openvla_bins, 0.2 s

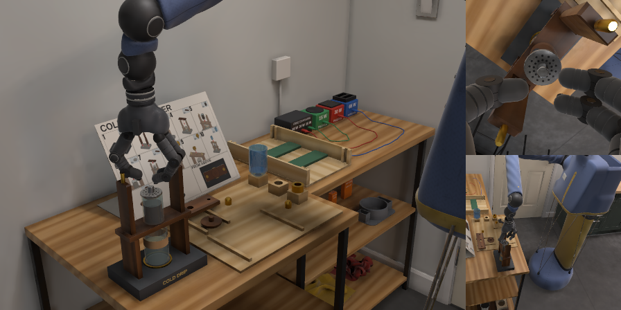R -186 53 1236, 3 92 39, 99 3 -17, 27, tips 0 -27 159, 15 24 160, -15 22 160. Camera 1560, -2 -92 -39

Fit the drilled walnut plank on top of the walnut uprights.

128 123 126 128 128 128 42 128 128 128 128 128 128 128 128 128
